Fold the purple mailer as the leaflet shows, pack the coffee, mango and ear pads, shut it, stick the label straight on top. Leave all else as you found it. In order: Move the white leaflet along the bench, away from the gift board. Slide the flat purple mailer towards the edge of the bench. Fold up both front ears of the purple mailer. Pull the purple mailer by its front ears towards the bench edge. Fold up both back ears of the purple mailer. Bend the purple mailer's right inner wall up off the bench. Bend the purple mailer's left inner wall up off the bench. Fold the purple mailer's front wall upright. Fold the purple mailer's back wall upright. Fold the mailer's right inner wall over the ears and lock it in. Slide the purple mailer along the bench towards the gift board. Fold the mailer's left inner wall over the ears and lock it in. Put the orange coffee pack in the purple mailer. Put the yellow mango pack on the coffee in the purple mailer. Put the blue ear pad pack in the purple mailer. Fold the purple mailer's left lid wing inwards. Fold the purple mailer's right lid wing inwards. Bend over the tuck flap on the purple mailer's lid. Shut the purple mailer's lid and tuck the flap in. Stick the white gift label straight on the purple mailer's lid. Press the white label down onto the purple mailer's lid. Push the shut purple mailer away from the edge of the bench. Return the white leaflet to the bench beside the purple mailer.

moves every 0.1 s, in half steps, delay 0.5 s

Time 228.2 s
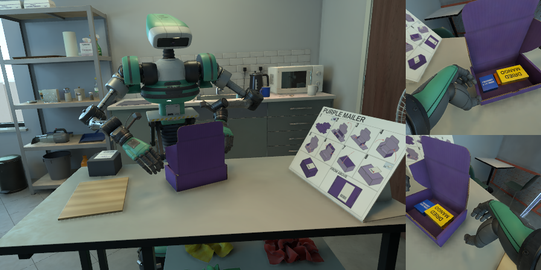C515 R453587486542588522565488425050t515515624i521579625m504579625r488580622l473582609e367553561 L510588526462591483449495586031t515476624i521430625m504430625r488430621l473428609e567549625

L499524498
L500534500i500499500
hold
L498534500t499498500i500501500
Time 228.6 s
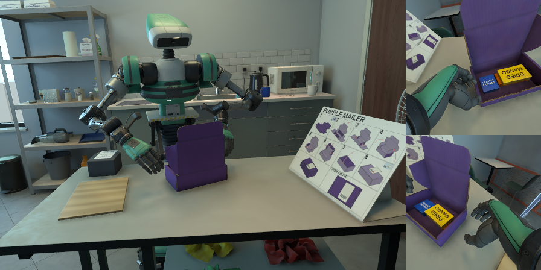C515 R453587486542588522565488425050t515515624i521579625m504579625r488580622l473582609e367553561 L511592524462591482449496586031t515476624i521430625m504430625r488430621l473428609e567550624

L498534500t499493500i499503500m500502500
Lt500488498i499505499m500503499
R505502495 Lt500485498i499506499m500503499
R524508495500502500500 Lt500487498i499505499
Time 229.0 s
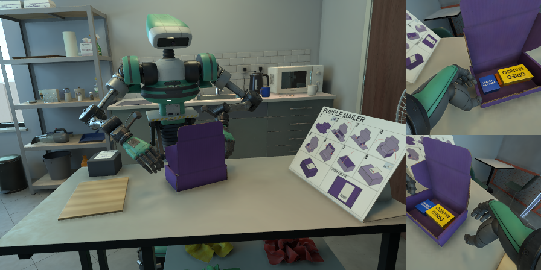C515 R453587486542588521565488425050t515515624i521579625m504579625r488580622l473582609e367552561 L511593524461590481450496586032t516477624i521431625m504430625r488430621l473428609e566551624

R543514500 Lt500489498
R536514511500502498500 Lt499492499i500501500m500499500
R520510521499502498500e489504512 Lt499493499i499500500
R514504526497506497500 Lt499494500m500499501
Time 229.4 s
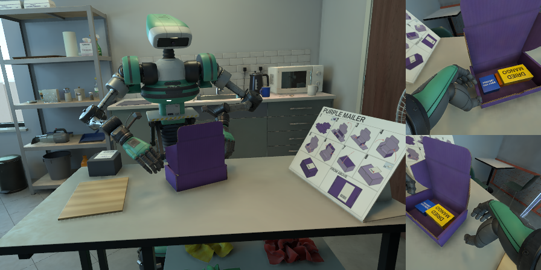C515 R453587486542588521565488425050t515515624i521579625m504579625r488580622l473582609e367553561 L511593524461590481450496586031t516478624i522432625m504432624r488430621l473428609e566550624

R521498524497510497500 Lt499495500i500499501
R533490518497514497500
R544486515497518497500 Li500498501
R552486508493524494500 Lt499496500m500499500
